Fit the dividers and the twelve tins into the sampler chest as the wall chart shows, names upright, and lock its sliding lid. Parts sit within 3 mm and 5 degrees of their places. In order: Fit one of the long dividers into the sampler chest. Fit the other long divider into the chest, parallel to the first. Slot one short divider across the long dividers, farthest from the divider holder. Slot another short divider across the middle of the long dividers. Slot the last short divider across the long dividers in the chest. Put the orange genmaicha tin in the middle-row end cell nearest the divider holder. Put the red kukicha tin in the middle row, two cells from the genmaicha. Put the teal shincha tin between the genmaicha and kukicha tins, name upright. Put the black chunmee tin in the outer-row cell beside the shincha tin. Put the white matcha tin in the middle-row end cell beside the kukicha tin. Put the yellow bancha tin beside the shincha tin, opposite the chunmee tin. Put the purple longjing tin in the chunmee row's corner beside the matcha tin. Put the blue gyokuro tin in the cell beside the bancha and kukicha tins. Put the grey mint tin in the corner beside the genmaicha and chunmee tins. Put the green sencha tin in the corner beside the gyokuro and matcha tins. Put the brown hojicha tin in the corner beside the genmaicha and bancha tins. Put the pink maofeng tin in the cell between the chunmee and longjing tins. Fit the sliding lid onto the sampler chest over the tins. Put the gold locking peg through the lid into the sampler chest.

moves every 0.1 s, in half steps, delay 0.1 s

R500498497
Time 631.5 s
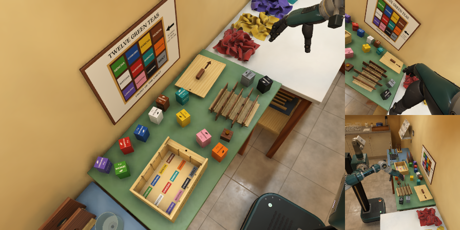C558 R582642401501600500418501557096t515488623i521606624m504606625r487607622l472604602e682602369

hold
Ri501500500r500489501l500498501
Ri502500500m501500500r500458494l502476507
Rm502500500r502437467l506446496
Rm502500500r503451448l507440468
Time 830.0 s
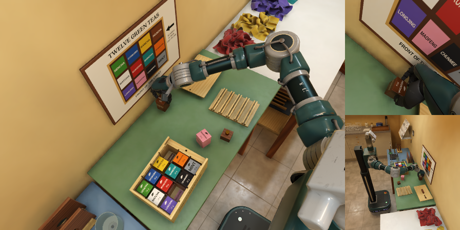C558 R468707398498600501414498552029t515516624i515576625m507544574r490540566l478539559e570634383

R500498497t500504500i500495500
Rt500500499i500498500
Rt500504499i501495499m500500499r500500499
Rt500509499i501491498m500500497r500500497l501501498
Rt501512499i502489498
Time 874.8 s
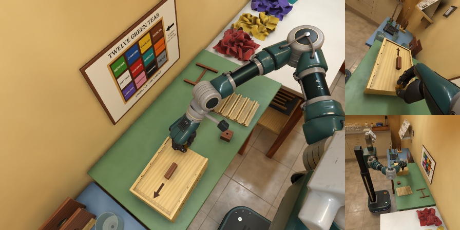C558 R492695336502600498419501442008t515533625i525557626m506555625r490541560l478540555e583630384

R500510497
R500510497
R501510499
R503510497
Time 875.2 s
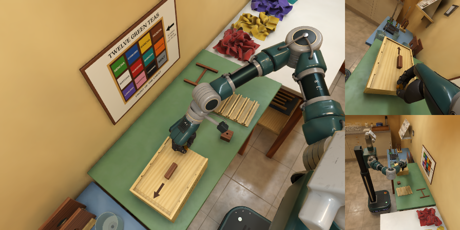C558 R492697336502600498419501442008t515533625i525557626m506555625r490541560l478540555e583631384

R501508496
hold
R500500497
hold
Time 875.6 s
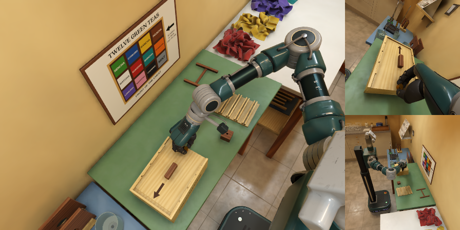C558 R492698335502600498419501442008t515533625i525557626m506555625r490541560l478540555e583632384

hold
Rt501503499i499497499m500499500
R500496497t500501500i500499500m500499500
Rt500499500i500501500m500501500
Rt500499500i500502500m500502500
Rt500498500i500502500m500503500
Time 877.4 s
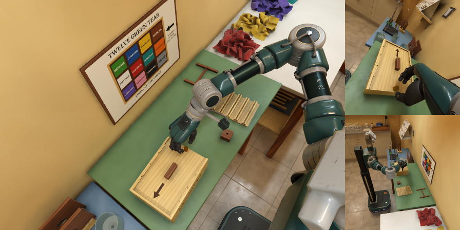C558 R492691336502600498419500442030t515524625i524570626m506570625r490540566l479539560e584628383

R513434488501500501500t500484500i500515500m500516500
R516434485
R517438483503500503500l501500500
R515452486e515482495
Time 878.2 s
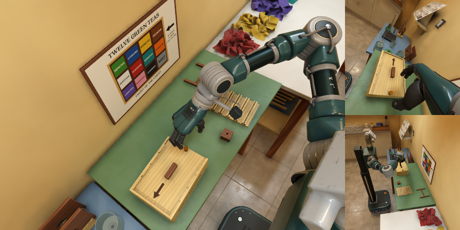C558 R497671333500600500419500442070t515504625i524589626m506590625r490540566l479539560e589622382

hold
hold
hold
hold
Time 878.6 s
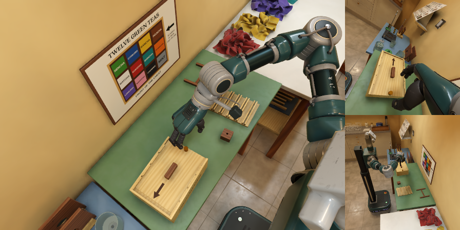C558 R496671333500600500419500442070t515504625i524589626m506590625r490540566l479539560e589622382

hold
hold
hold
hold
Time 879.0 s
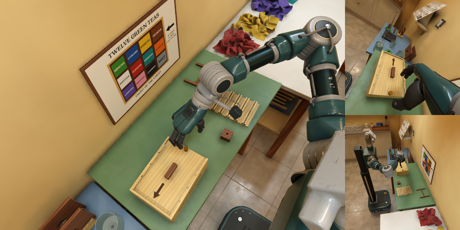C558 R496671333500600500419500442070t515504625i524589626m506590625r490540566l479539560e589622382

done
